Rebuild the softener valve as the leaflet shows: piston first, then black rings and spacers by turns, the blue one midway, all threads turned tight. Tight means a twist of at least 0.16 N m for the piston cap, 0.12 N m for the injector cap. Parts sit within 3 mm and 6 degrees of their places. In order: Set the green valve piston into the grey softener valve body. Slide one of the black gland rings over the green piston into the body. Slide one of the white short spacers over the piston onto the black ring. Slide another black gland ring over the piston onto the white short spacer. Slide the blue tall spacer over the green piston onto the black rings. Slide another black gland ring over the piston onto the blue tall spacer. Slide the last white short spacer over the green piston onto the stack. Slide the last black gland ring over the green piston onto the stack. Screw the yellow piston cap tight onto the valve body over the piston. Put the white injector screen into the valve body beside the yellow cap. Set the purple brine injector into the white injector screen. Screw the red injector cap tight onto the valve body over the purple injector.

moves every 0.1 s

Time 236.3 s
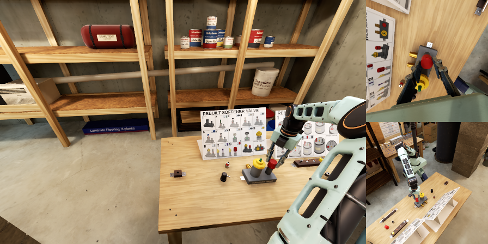C533 R614642376500600500553500415036e585536300

R500501501500551500500e491497507
R500501501500554500500
R500501501500554500500
R500501502500553500500
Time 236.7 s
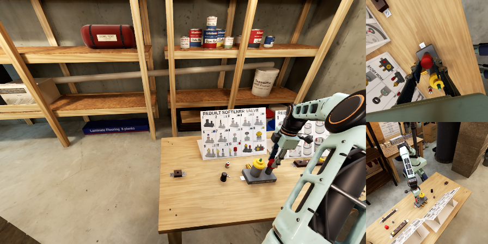C533 R614642376500600500476500403036e581535303

R501501502500553500500
R501501502500553500500
R501501501500552499500
R501501501500552499500
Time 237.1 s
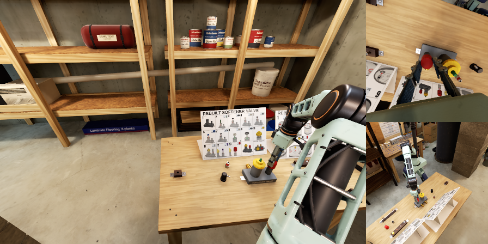C533 R614642376500600500414500450036e575533307

R502501501500554500500
R502501501500554500500
R502501501500553500500
R502501501500552500500
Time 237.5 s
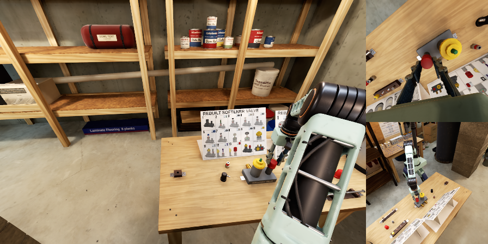C533 R614642376500600500404500529036e570533311

R502501500500553499500
R502501500500554499500
R502501500500554500500
R502501500500552500500
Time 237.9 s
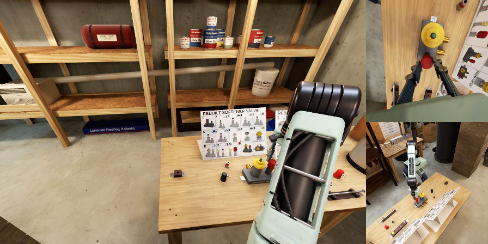C533 R615642376499600500456500590036e565533315

R501501499500552499500e491501506
R501501499500554499500
R501501499500553499500
R501501499500553500500
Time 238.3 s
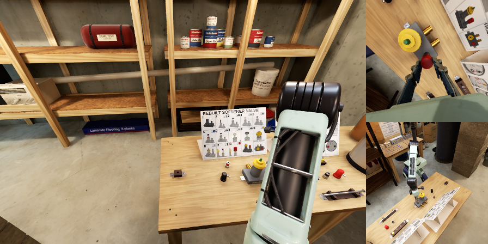C533 R615642376500600500534500594036e561534318

R501501499500553500500
R500501499499553499500
R500501499499553499500
R500501499499553500500
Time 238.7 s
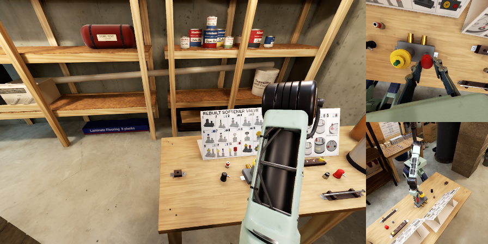C533 R614642375500600500591500541036e555535321

R500501499500554500500
R499501500500553500500
R499501500499554500500
R499501500499551500500
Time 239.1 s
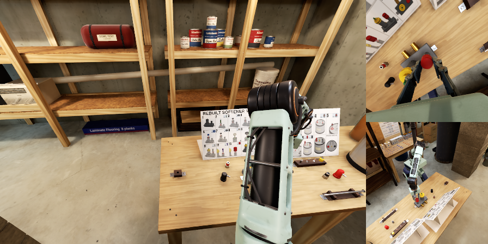C533 R614642376500600500592500461036e550538326

R500501500500538500500
R500501500500524500500
R500501500499511500500
hold
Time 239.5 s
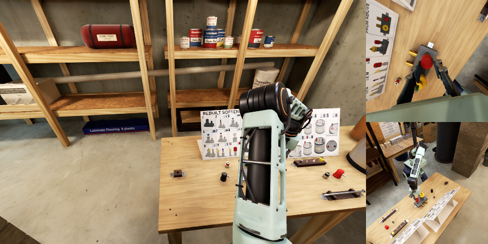C533 R614642376500600500569500428036e547539328

R500501500500501500500
hold
R500501500500500500511
hold
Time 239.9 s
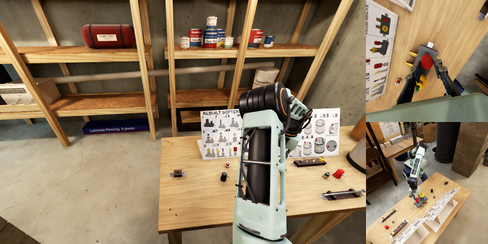C533 R614642376500600500568500427036e547540328

hold
hold
R500499500500498500500
R500499500500492500500
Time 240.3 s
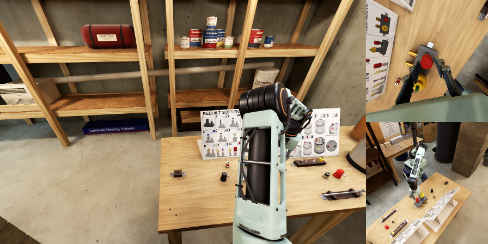C533 R614642376500600500569500428047e547539328

R501499500500483500500
R501499500500468500500
R501500499500455500500
R501500499500448500500
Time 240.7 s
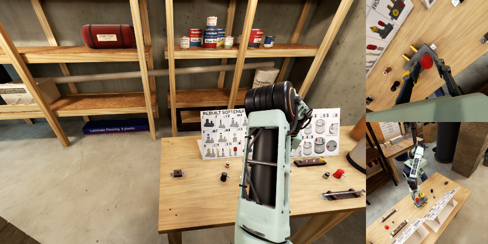C533 R614642375500600500594500466047e550538326

R501500500500447500500
R501500500500447500500
R501500500500448500500
R501500500500447500500
